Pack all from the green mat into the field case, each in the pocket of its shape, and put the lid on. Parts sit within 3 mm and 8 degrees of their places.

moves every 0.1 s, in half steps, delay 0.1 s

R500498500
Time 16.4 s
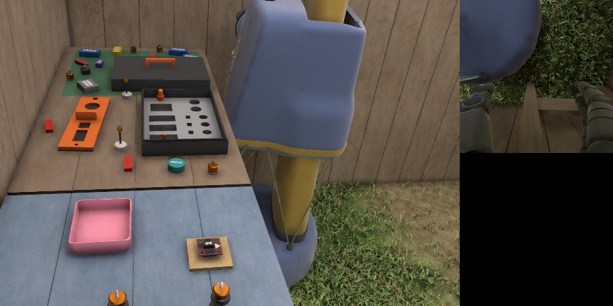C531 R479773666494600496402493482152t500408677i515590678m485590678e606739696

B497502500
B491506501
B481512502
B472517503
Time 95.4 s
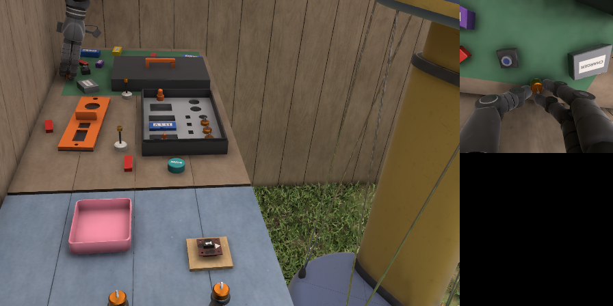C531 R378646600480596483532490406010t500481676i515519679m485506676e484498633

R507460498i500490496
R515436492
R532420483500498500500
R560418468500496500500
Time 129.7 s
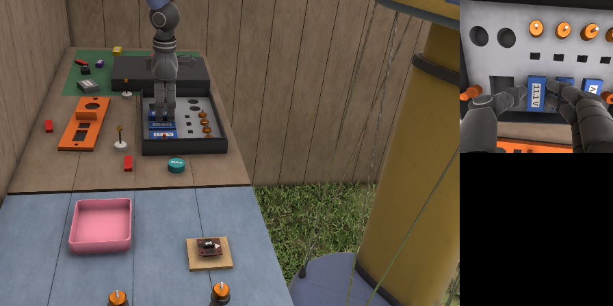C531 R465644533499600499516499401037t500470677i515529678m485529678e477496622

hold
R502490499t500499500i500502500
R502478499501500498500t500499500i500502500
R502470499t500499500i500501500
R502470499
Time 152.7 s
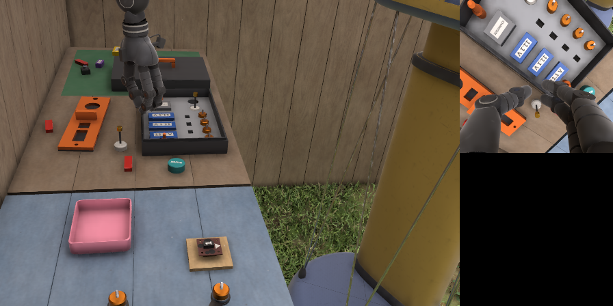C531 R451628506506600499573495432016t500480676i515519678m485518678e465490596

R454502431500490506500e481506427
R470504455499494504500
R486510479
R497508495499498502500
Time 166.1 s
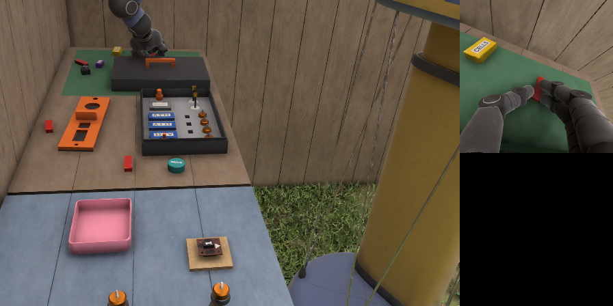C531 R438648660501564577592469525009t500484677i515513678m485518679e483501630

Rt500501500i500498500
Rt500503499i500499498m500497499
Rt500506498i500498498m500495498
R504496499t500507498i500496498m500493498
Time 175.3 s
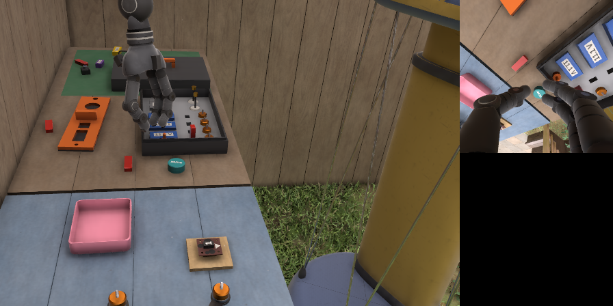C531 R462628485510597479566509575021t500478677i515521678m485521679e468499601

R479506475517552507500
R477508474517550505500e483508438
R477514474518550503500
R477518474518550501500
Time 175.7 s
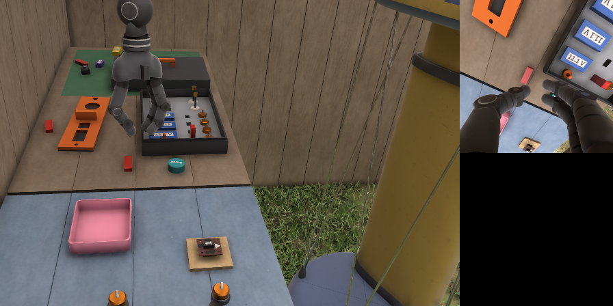C531 R456630480501599489589504546021t500478677i515521678m485521679e465501588

R476530476519548500500
R481544481515540498500
R488550486511528499500
R495538494506514502500
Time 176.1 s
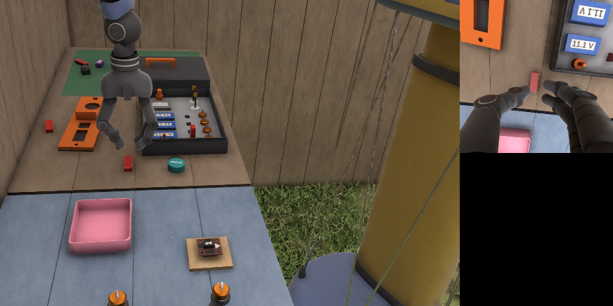C531 R451639476501600499598499518021t500478677i515521678m485521679e463508574

R502522499
R504508499
hold
hold
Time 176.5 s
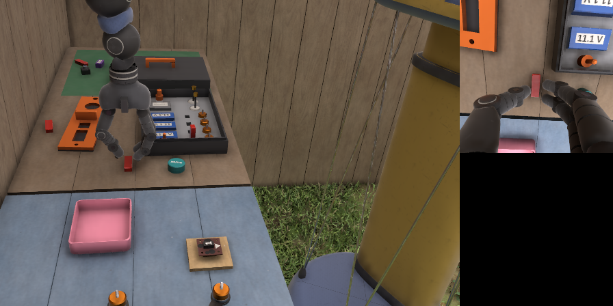C531 R451642476500600500599500516021t500478677i515521678m485521679e464510572

hold
R500502500t500495500i500505500m500504500
R500508500
R502512501
R502512501
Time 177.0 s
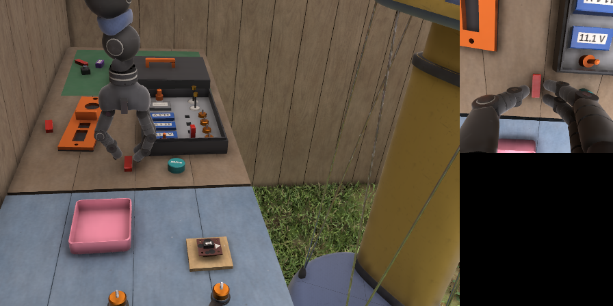C531 R451644476500600500599500517029t500474677i515525678m485525679e464511572

R502512501
R502514501
R504514501
R504510501
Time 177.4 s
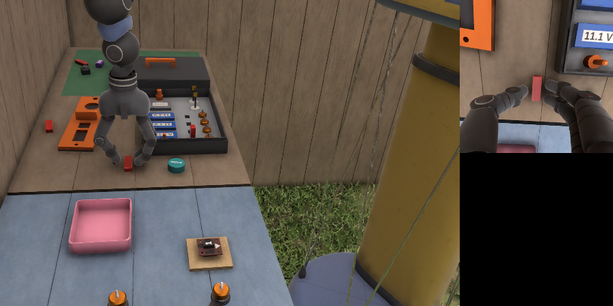C531 R451647476500600500599500517030t500473677i515526678m485525679e464513571

R502504499
hold
hold
Rt500505500i500495500m500494500
hold
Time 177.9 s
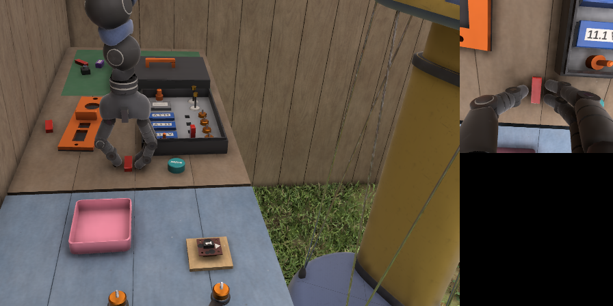C531 R451649476500600500599500517030t500473677i515526678m485525678e464513571

Rt500505500i500495500m500494500
Rt500505500i500495500m500494500
Rt500505500i500495500m500494500
Rt500505500i500495500m500494500
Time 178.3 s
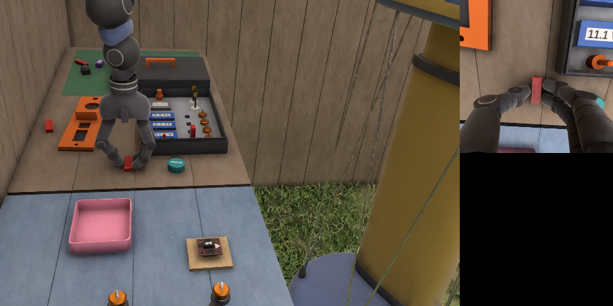C531 R451649476500600500599500517017t500479677i515519678m485518679e464513571

Rt500501500i500498500m500498500
R502500501t500504499i500498499m500497499
Rt500507497i500496498m500495497
Rt500509496i500494497m500493497
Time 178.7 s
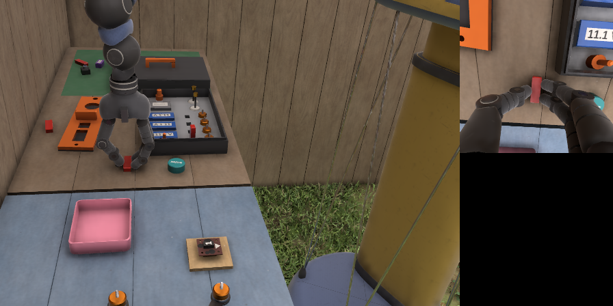C531 R451648476500600500599500517014t500480677i515517678m485516679e464513571

R498498499e498496493
R489494495i500494498
R473492487
R460492479
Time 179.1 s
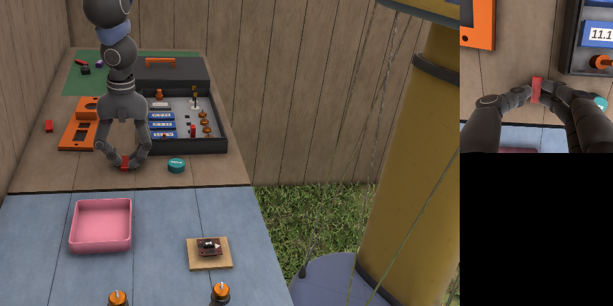C531 R447648475500600500599500517013t500481676i515517678m485516678e464512569

R455494476
R453498475
R460500481
R473500485
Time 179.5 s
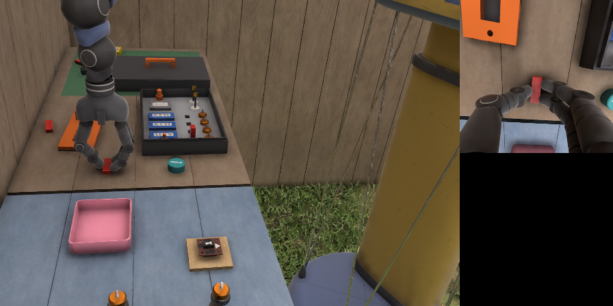C531 R437648470500600500599499517013t500481676i515517678m485516678e463512563

R485500493
hold
hold
R502498499
hold
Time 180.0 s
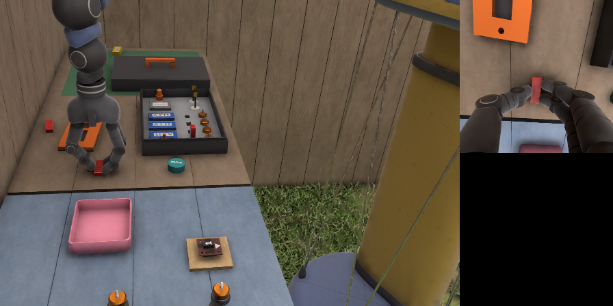C531 R435648469500600500599500517013t500481676i515517678m485516678e463512561

Rt500504499i500497499m500497499
Rt500499500i500499500m500499500
Rt500498500i500502500m500501500
Rt500497500i500503500m500503500
Rt500497500i500504500m500504500
Rt500495500i500505500m500508500
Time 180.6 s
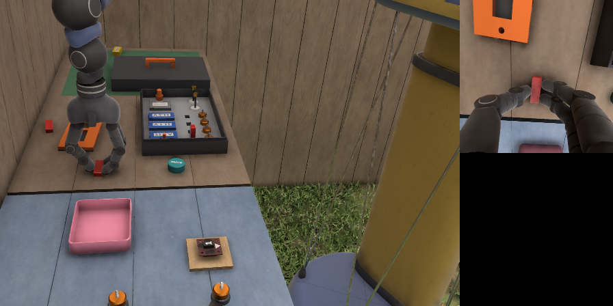C531 R435648469500600500599500517018t500479676i515520678m485518678e463512561

Rt500494500m500508500
Rm500507500
Rt500496501
Rm500503500
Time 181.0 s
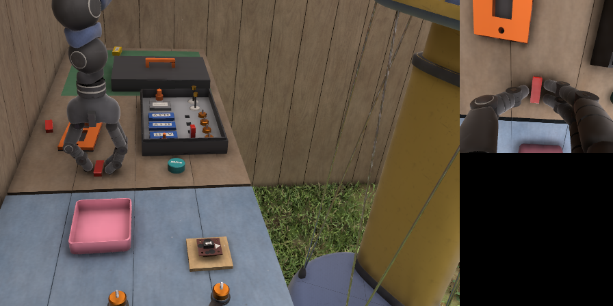C531 R435649469500600500599500517029t500473676i515523678m485525678e463512561

R502490501t500499500i500499500m500500499
R502476501498502499500t500503499i500497499m500496499
R502460501491504495500t500507498i500495499m500493499
R500448506481510488500t500508498i500495498m500494499
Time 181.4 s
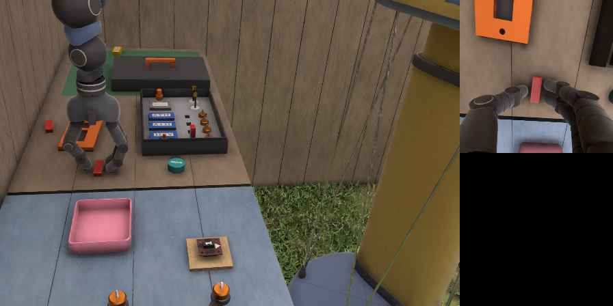C531 R435646469500600499599500516027t500474676i515522678m485525677e463511565

R499456510470514482500t500499501i500502501m500502501
R500478515461518478500i500504501m500503501e519512602
R498494514455520476500
R498498514451522476500
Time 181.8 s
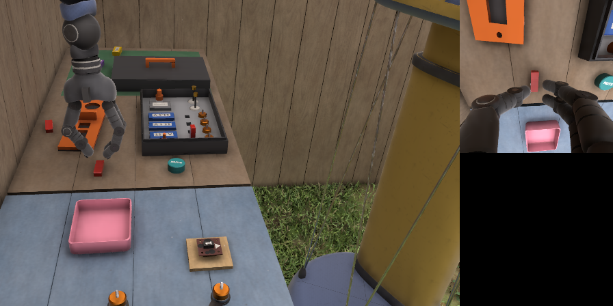C531 R435639471512596476599489506025t500475676i515522678m485524678e466512585

R500500515450522478500
R500500515450522480500
R500500513446522484500
R502504515446522485500
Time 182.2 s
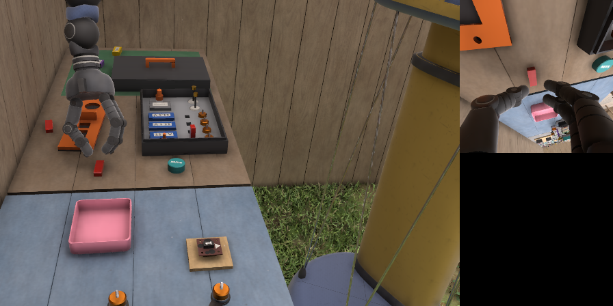C531 R435639473519579442597474497026t500475676i515523678m485524678e476521606

R502508515455518490500
R501516511468514494500
R501514502480508496500
R504508499
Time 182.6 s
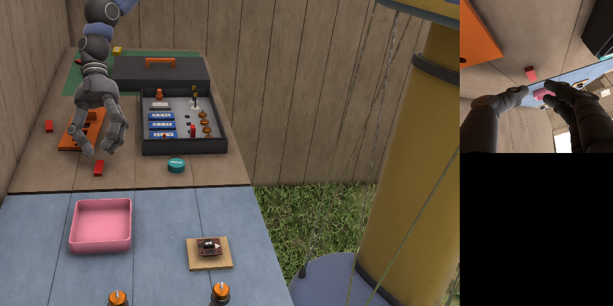C531 R434641475517560421594467495027t500475676i515523678m485524678e484530614

hold
hold
R501510504499506502500
R498522506498512501500
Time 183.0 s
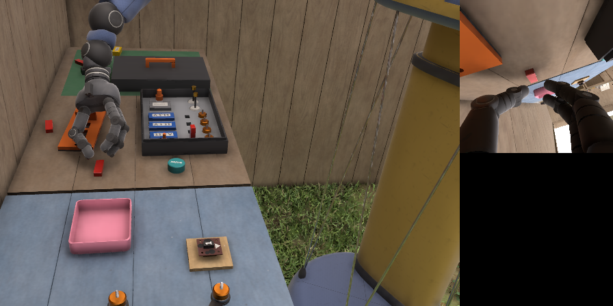C531 R434642475516557420594466495027t500475676i515523678m485524678e485531615

R499530504
R500526500
R502516499
hold
